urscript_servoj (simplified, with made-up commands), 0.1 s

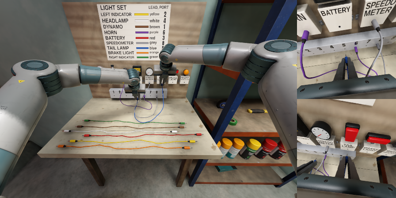R joints 117 20 -108 79 -94 69 -118, 817 -102 175, 57 -1 -82, -2 -100 0, 10. L joints 109 20 -110 87 -105 64 -108, 802 78 64, 57 -1 -82, -2 -100 0, 10. Torso joints 518. Base. Camera 147 -1 447, 86 -1 -51, -1 -100 0
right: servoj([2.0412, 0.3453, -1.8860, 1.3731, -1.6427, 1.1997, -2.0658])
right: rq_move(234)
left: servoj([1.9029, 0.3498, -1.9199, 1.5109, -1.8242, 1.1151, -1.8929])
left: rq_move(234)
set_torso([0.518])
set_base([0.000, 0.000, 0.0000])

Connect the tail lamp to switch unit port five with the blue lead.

right: servoj([2.0411, 0.3449, -1.8864, 1.3729, -1.6428, 1.2000, -2.0648])
right: rq_move(254)
left: servoj([1.8928, 0.3418, -1.9219, 1.4843, -1.8317, 1.1037, -1.9010])
left: rq_move(255)
set_base([0.000, 0.000, 0.0003])
